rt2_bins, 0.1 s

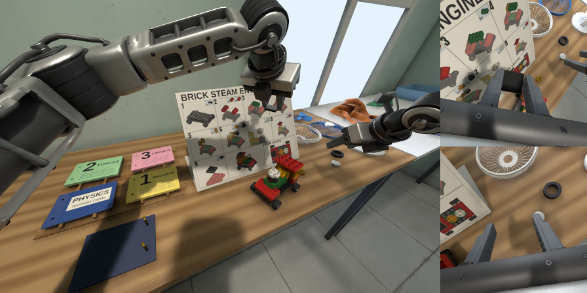R 560 -326 867, 63 9 -77, 14 -99 0, 57. L 541 -86 996, 57 -32 -76, -50 -87 0, 31. Base. Camera 128 10 1131, 82 9 -57, 11 -99 0

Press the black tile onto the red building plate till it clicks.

0 128 128 128 128 128 128 123 120 116 116 128 128 120 210 128 128 128
